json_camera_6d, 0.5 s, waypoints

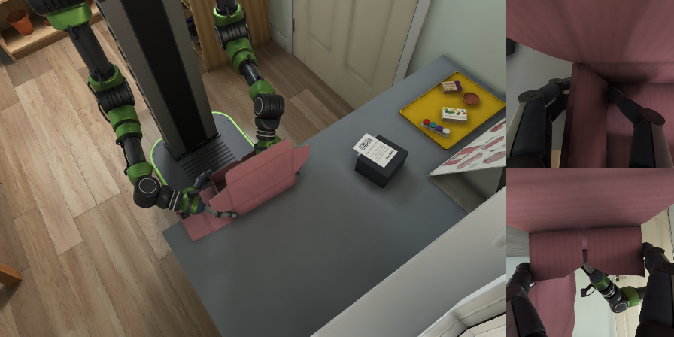R -95 78 1224, 78 -17 60, -53 -69 49, 126, tips 0 -91 135, 12 77 145, -12 86 139. L 114 21 1256, 55 75 36, -81 59 0, 39, tips 0 33 145, 12 -27 147, -12 -21 147. Base. Camera 1845, -9 -51 -86
{"right": {"position": [-0.095, 0.078, 1.224], "rotation": [-0.332, 0.703, 0.629, -0.532, -0.690, 0.491], "gripper": 0.126, "thumb": [0.000, -0.091, 0.135], "index": [0.012, 0.077, 0.145], "middle": [-0.012, 0.086, 0.139]}, "left": {"position": [0.114, 0.021, 1.256], "rotation": [0.213, 0.294, -0.932, -0.808, 0.589, 0.001], "gripper": 0.039, "thumb": [0.000, 0.033, 0.145], "index": [0.012, -0.027, 0.147], "middle": [-0.012, -0.021, 0.147]}, "base": [0.000, 0.000, 0.000]}

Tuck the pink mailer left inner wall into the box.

{"right": {"position": [-0.095, 0.079, 1.225], "rotation": [-0.331, 0.706, 0.626, -0.533, -0.687, 0.493], "gripper": 0.126, "thumb": [0.000, -0.086, 0.138], "index": [0.012, 0.068, 0.148], "middle": [-0.012, 0.085, 0.139]}, "left": {"position": [0.121, 0.025, 1.259], "rotation": [0.210, 0.295, -0.932, -0.807, 0.591, 0.005], "gripper": 0.036, "thumb": [0.000, 0.032, 0.145], "index": [0.012, -0.027, 0.147], "middle": [-0.012, -0.011, 0.147]}, "base": [0.000, 0.000, -0.001]}
